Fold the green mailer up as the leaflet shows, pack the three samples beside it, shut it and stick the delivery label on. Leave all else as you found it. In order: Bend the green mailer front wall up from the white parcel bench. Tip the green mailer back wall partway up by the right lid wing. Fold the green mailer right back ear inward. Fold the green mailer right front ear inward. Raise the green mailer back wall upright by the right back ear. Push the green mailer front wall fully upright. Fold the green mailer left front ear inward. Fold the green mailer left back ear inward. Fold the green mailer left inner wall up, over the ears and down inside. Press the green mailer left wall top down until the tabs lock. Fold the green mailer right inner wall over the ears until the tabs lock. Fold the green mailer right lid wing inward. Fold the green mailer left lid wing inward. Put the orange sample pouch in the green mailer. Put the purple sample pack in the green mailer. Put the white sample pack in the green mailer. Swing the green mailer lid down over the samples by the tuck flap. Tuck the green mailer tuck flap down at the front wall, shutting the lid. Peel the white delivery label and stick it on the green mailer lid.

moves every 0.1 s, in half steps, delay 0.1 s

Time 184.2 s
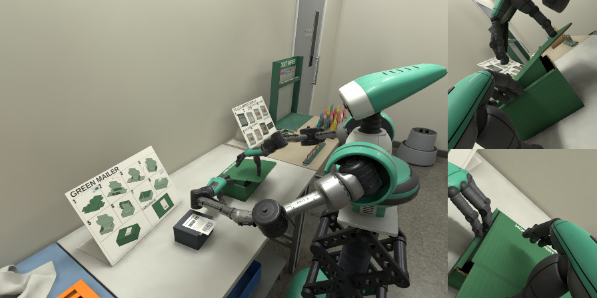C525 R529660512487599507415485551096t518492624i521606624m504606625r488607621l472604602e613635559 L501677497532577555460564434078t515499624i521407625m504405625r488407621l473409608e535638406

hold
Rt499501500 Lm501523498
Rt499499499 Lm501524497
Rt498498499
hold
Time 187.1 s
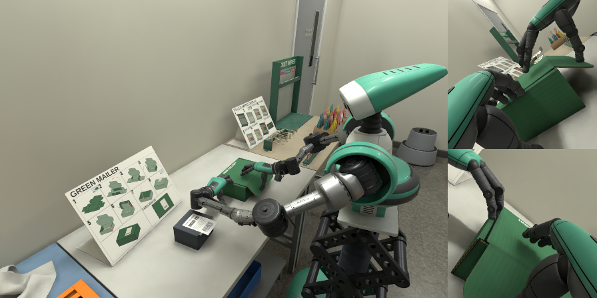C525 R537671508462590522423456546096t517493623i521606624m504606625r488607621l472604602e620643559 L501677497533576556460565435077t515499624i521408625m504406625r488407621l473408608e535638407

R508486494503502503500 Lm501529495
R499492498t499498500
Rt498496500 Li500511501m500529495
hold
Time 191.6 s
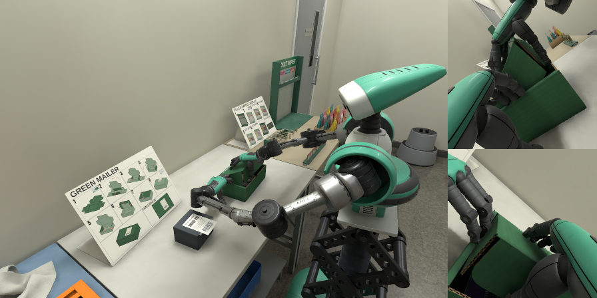C525 R522664517479597512415476548096t515495625i521605624m504606625r488606622l472599605e614637559 L501676497532577555460563434075t515499624i521409626m505409625r488407621l473407608e535638405

R508508494t500504501m500496501 Li499502501
R507508495t501504501 Lm500519498
R510508493494500492500e501496502 Li500502500m500519498
R516512491490500482500t501504501i500493502m500496501l500499501 Li500502500
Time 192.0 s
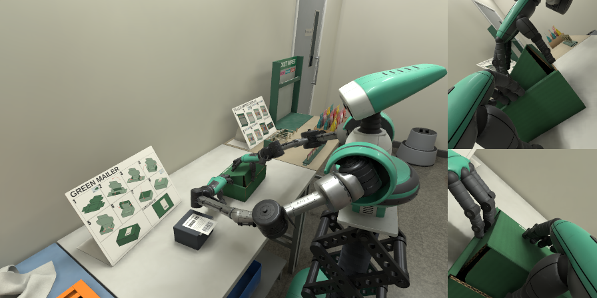C525 R524665516481598510415478548092t516497625i521604625m504605625r488606622l472599605e615637559 L501676496532577555459563434076t515499624i521408626m504408625r488407621l473407608e535637405

R514516492486500473500t500504501i500494502m500498501
R508516494484500472500t499504500i500495501m500499500 Li500501500
R504512498484500474500t499505500i500496501m500499500 Lm499519498
Rt500505500i500496501m500497500 Lm499518498
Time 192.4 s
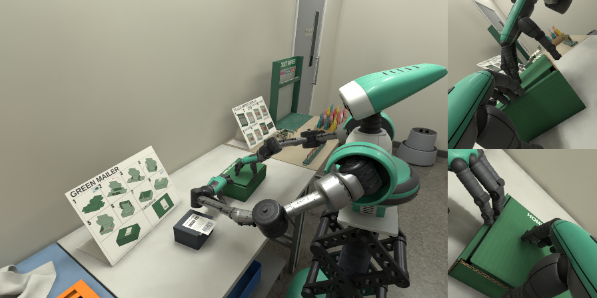C525 R528668514498600500413498549083t515503626i521598626m504604625r488606622l472598606e613637558 L501676497532577555459563434076t515499624i521407625m504408625r488407621l473407608e535637405

R496506502497500493500t500505500i500496500m500496500
R496504502t500505500i500496500m500495500l500499500
Rt500506500i500496500m500495500r500499500l500499501
R496502502500500500500t500507500i500495500m500494501l500498501 L496502502500500500500m500518499
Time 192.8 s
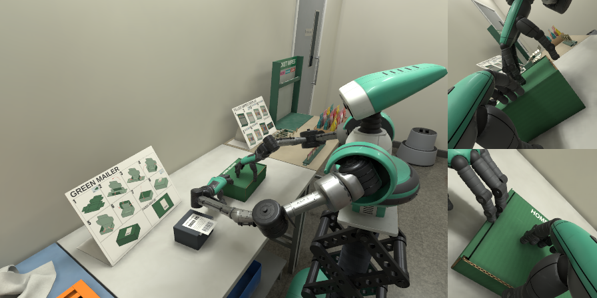C525 R528668513501600499413501549073t515510626i521594627m504601625r488605622l472597606e612636558 L501676496532577555459563434076t515499624i521407625m504408625r488407621l473407608e535637405

Rt500508499i500494500m500494500r500499500l500498501
Rt500508499i500493500m500494500r500499500l500497501
Rt500507499i500493500m500494500r500499500l500496502 Li500499500m500512499
Rt500509498i500490499m500491500r500499500l500493502 Lm500510499
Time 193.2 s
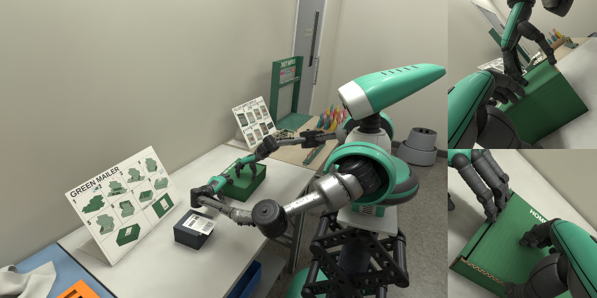C525 R527668514501600499413501549056t515519625i521587626m504593625r488604622l472593608e612636558 L501675497532576556459564435073t515499624i521408626m504414625r488407621l473407608e535638406

Rt501510498i500489499m500490500r500499500l501491502 Lm500509499
Rt501510497i500489498m500490499 Li500499500m500507499
R500504500498500496500t500502499i500494499m500491499l500497500 L497522497492498501500m500506499
R504506498497500493500t499484501i500505500m500497500r500483501 L496538495486498502500m500505499
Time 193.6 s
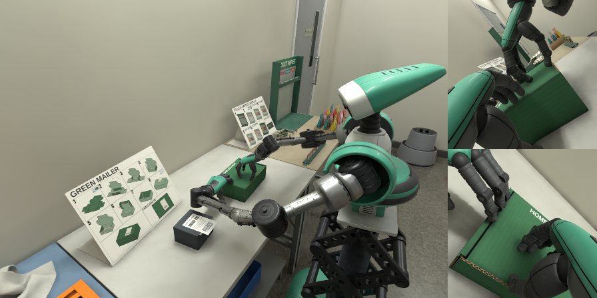C525 R527668514502600499413502549035t516528622i521576625m504582624r488603622l473585609e612636558 L501676497532577555459564435075t515499624i521407625m504411625r488407621l473407608e535638406

R504508498497500493500t499483502m500500501 L496540495486498502500m499506500
R500510500i500507501
Ri501506500r500493499 L499532503490498502500i500506501
Li500508501m500514502
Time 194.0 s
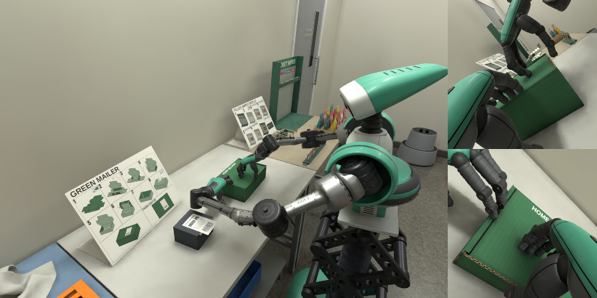C525 R529668513504600498413504549054t515512624i521580625m504582625r488586623l472585609e612636557 L501677496531578554460562433081t515499624i521402624m504404624r488406621l473407608e535638406

R497512503i501506500r500497499 Li500509501m499515502
Li500510501m499516502r499501501
Rt500502500i500501501m500499500r500499500l500498500 L500528504t500498500i500507501m499510502r499503501l500502501
R495502504t500507500i500493500m500493500r500493500l500492500 L502512504487498501500t500492500i500504501m500504501r500509500l500507501
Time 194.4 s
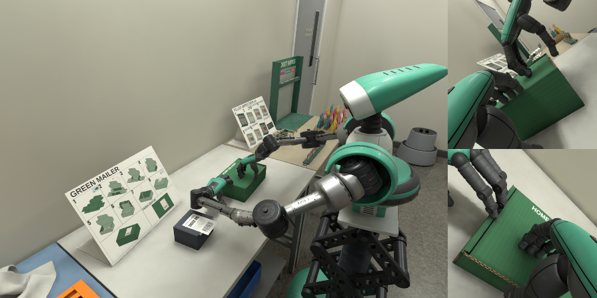C525 R529668513503600498413504549054t515512624i521582625m504582625r488582622l472583609e612637558 L501677496531578554460562433080t515498624i521402624m504404625r487406622l473408608e535638406

R495490504t500512500i500488500m500488500r500488500l500488500 L501490502487494501500t500487500m500502501r500507500l500512501
R496476511499494498500m500489500r500489500l500495500 L497466493490490502500t500488500i500503501m500501501r500499500l500512500
R500464515499488498500t500508499i500497500m500498500r500495500l500497500 L495448478496484502500t500489500l499511500e500474439
R505466533500476500500t500499500i500499500m500499500r500498500l500499500 L494442455502464499500t500490500m500499500l499511500
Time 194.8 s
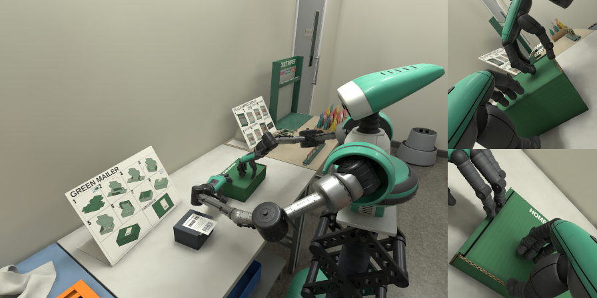C525 R528664515505600497411506545033t515523624i521571625m504571625r488571622l472575609e612635559 L500671494527580553465560428065t515485624i521406625m504405626r487408622l473422609e535635397

R505476548499464503500t500501500i500499500m500499500l500497500 L496450434506440498500t500491500l500505500
R505482557499460503500t501515496i499491498m500494498l500497500 L497460423510428498500t500495500l500502501
R503484558501458502500t500504500i500498500m500499500 L500464424513430501500t500494499i500507501m500505500r500501500l500482500
R502484556500460500500t501514496i500493498m500496499 L500470428513436501500t500502500i500502500m500503500r500503500l500495501
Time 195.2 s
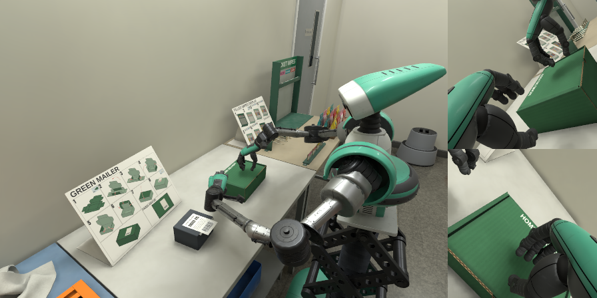C525 R529659527504600499401504516021t516531623i521567624m504569624r488570622l472572609e621632567 L497661478496576565504566425052t515476624i521409626m504407625r487407622l472418611e547628368

R502488545498470501500t499492502i500503501m500501501 L500482445510452502500t500499500i500507500m500507500r500508500l501503499e558464427
R503492532499480503500i500503501 L503496462507468501500i500509500m500510500r500512500l501508499e546492456
R501496523501486502500 L502502469508478503500i500510500m500512500r500512500l500506499e544516470
R502496519500486500500 L499500468506480504500i500510500m500512500r500512500l500502499e546524476
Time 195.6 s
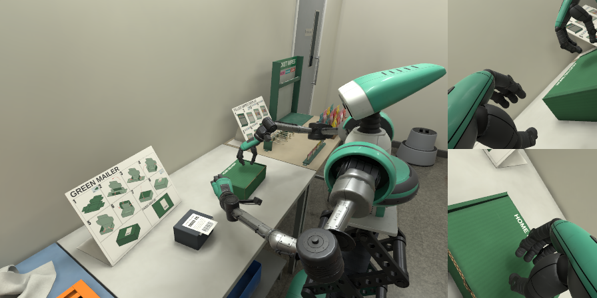C525 R529658534503600500400503501029t515525624i521569625m504569625r488570622l472572609e626630570 L497659469479572566519570431042t515476624i521419626m504419626r487420622l473426609e558624356

R502494519500486500500 L501498467506480504500t500499500i500511499m500512499r500512500l500504500
R502492521500486500500 L501498467506478504500i500512499m500512499r500507500
R502494521498486501500 L503500466509478505500t500492498i500505499m500502499r500504500l500499500
R502490534498476501500 L504502448512468508500t500502500i501500500m500500501l500501500
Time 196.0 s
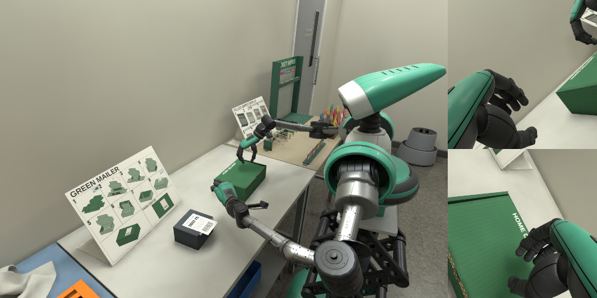C525 R530656538503600499400503492030t515525624i521569625m504569625r488570622l472572609e628629571 L497659463468568566527573437029t515474624i521430625m504430625r487429622l473429609e569630352

R503486553501462502500 L504504418518452512500t500502500i500500501m500500501r500503500
R503480564501454502500 L505506395521442517500t501488497i500509499m500506499
R506480565499454503500 L507506395521440517500t500500501i500504500m500504500
R503482564499456503500 L506510402521442517500t501489498i500506499m500504499
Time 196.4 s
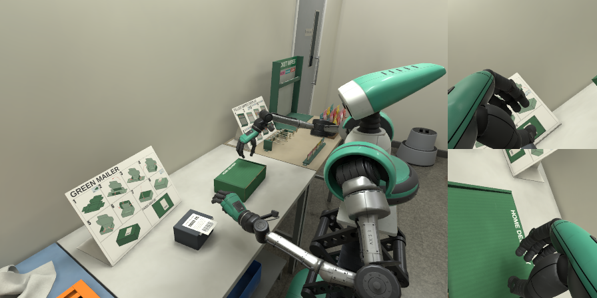C525 R530652551502600500409501459030t515525624i521569625m504569625r488570622l472572609e631626573 L497660440435553554539585464021t516469623i521434625m504432625r487432622l473430609e603651356

R503484562499458503500 L502524414520448515500t499507502i500498501m500500501e649600649
R500484556501460502500 L501542432516458513500e612582663
R502486545501468502500 L499560463509476507500
R502492530500478500500 L500560489
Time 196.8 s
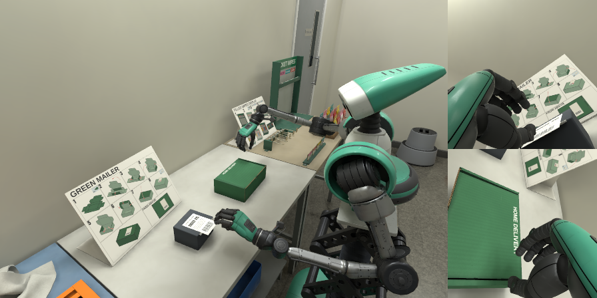C525 R531650561500600500421500439030t515525624i521569625m504569625r488570622l472572609e628624573 L498667428420544541540590481025t515473624i521433626m504432626r487432622l473430609e626667385

R499496513500488500500 L498538501i500499500
hold
R500498500
hold
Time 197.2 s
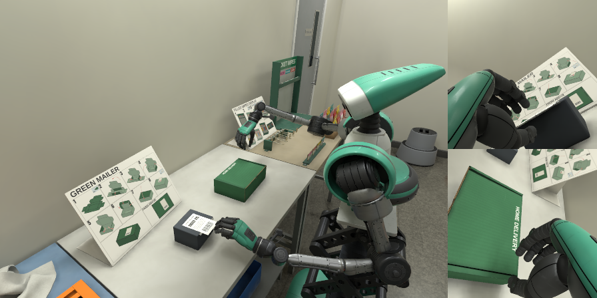C525 R531649563500600500425500434030t515525624i521569625m504569625r488570622l472572609e627623573 L498672428420544541539590481027t515474625i521432626m504432626r487432622l473430609e627669389

hold
L500500500500498500500
R502500499
R506498499
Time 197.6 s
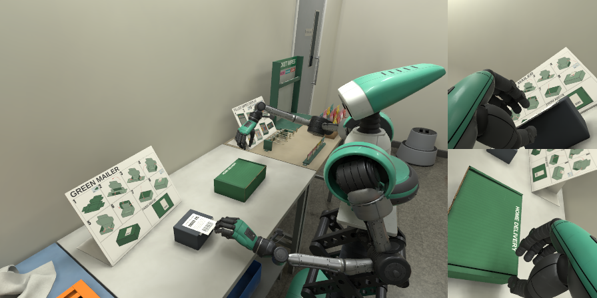C525 R531649563500600500424500435030t515525624i521569625m504569625r488570622l472572609e627623573 L498672428419544540540590482027t515474625i521432626m504432626r487432622l473430609e627669390

hold
hold
hold
L481498511
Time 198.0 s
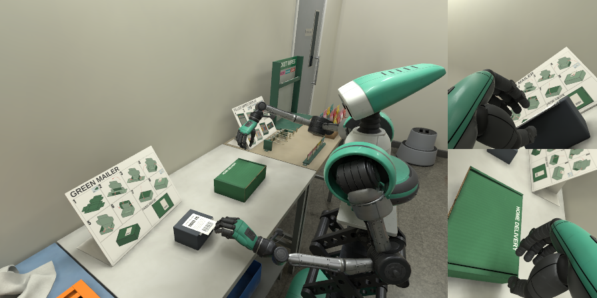C525 R531649563500600500424500435030t515525624i521569625m504569625r488570622l472572609e627623573 L497672429419544540540590482027t515474625i521432626m504432626r487432622l473430609e627669390

L461498521501502502500
L451496528499502503500
L454498524
L471498514e469506498
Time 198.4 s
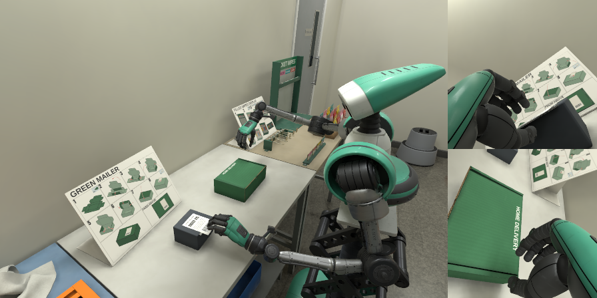C525 R531649563500600500424500435030t515525624i521569625m504569625r488570622l472572609e627623573 L488672434419543541538590481027t515474625i521432626m504432626r487432622l473430609e617672390

Le488500498
L503498501501500502500
hold
hold
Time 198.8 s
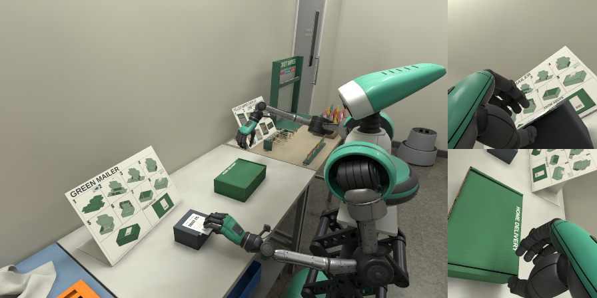C525 R531649563500600500424500435030t515525624i521569625m504569625r488570622l472572609e627623573 L488672434419542541538591481027t515474625i521432626m504432626r487432622l473430609e616672391

hold
hold
hold
L500502500
hold
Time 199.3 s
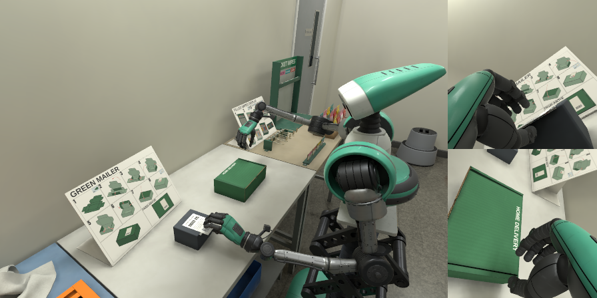C525 R531649563500600500424500435030t515525624i521569625m504569625r488570622l472572609e627623573 L487672434419542541538591481027t515474625i521432626m504432626r487432622l473430609e616672391

hold
hold
Lt500494500i500506500m500506500r500505500l500505500
hold
Lt500494500i500506500m500506500r500505500l500505500
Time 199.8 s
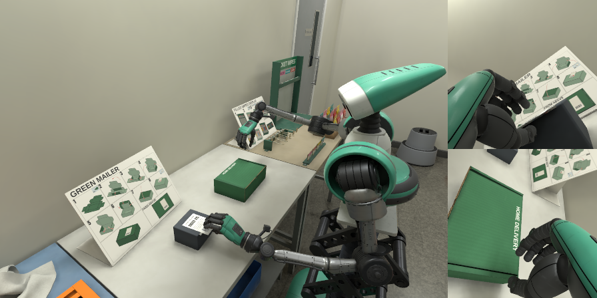C525 R531649563500600500424500435030t515525624i521569625m504569625r488570622l472572609e627623573 L487672434419542541538591481019t515470625i521436626m504436626r487435622l472433609e616672392

Lt500495500i500507500m500506500r500505500l500506500
Lt500495500i500506500m500506500r500505500l500506500
Lt500495500i500507500m500506500r500505500l500506500
Lt500495500i500507500m500506500r500506500l500506500
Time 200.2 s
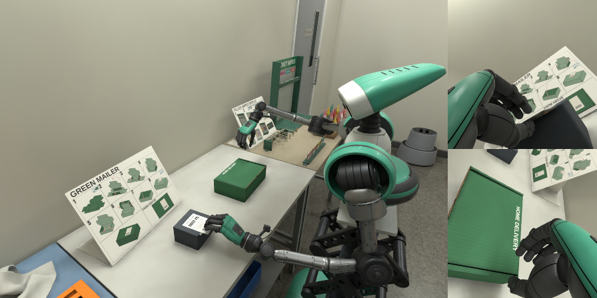C525 R531649563500600500424500435030t515525624i521569625m504569625r488570622l472572609e627623573 L487672434419542541538591481006t515464625i521444626m504443626r487441622l472440610e616672392

Lt500495500i500506500m500506500r500505500l500506500
Lt500495500r500506500l500505500
Lt500497499i500505499m500502499r500507500l500506500
Lt501490496i499507497m500502498r500507500l500506500
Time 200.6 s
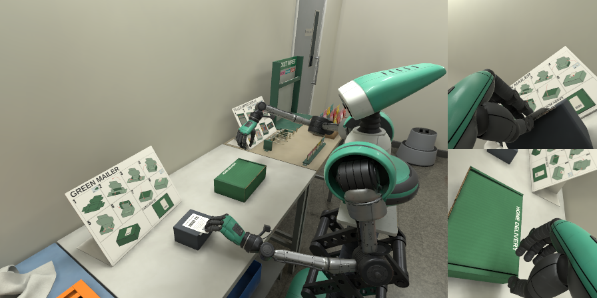C525 R531649563500600500424500435030t515525624i521569625m504569625r488570622l472572609e627623573 L487672434419542541538591481000t515462625i521449626m504448626r487449622l472448610e616672392

Lt502484493i499510496m500504497
Lt502481492i499509496r501503498
L502492499t502480493m500504499r501504498
L500478500
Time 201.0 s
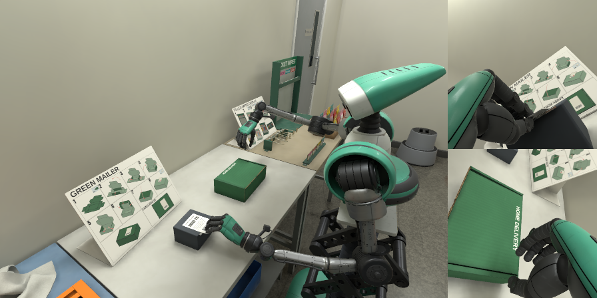C525 R531649563500600500424500435030t515525624i521569625m504569625r488570622l472572609e627623573 L487671434419542541538591481000t515461624i521451625m504450625r487451622l472451610e616672391

L498462501r501503499
L496450502t502482493
L497440503
L499432503
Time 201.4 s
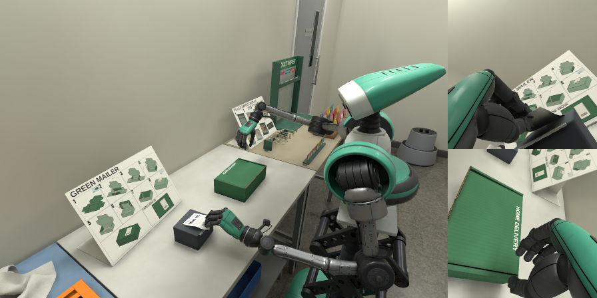C525 R531649563500600500424500435030t515525624i521569625m504569625r488570622l472572609e627623573 L486660435419542541538591481000t515461625i521451625m503449626r488453621l472451610e613670384

L501428502
L503426501
L504442500
L503470501500500500500
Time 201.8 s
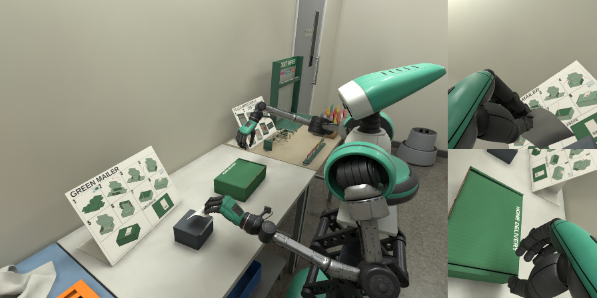C525 R531649563500600500424500435030t515525624i521569625m504569625r488570622l472572609e627623573 L487647434419542540538591481000t515461625i521451625m503449626r488453621l472451610e607663370

hold
hold
R500500500
R499500498 L509498516
